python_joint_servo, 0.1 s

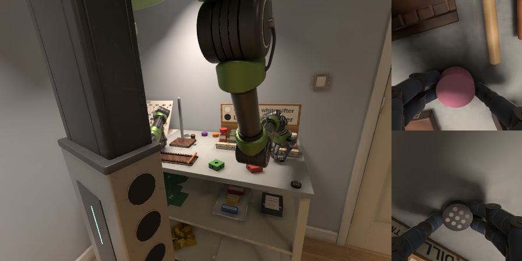R joints -7 22 78 -26 -69 -138, 659 -192 16, 0 0 -100, -84 54 0, 33, tips 0 -26 145, 12 25 146, -12 24 146. L joints 33 6 101 -32 -82 -128, 433 519 23, 0 0 -100, 4 100 0, 41, tips 0 29 145, 12 -29 147, -12 -29 147. Torso joints 629. Base. Camera -277 -403 478, 73 61 -31, 63 -78 -6
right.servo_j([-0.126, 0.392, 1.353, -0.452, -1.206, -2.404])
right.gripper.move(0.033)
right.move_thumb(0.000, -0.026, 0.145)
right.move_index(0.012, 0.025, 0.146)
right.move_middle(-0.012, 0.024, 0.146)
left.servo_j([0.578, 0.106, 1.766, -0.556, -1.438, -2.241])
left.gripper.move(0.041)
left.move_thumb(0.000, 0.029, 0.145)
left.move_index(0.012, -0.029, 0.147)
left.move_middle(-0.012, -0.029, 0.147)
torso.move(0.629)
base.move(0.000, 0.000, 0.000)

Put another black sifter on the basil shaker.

right.servo_j([-0.126, 0.394, 1.412, -0.443, -1.262, -2.432])
right.gripper.move(0.018)
right.move_thumb(0.000, -0.020, 0.144)
right.move_index(0.012, 0.021, 0.145)
right.move_middle(-0.012, 0.020, 0.145)
left.servo_j([0.579, 0.118, 1.814, -0.551, -1.488, -2.274])
left.gripper.move(0.026)
left.move_thumb(0.000, 0.023, 0.144)
left.move_index(0.012, -0.023, 0.145)
left.move_middle(-0.012, -0.025, 0.146)
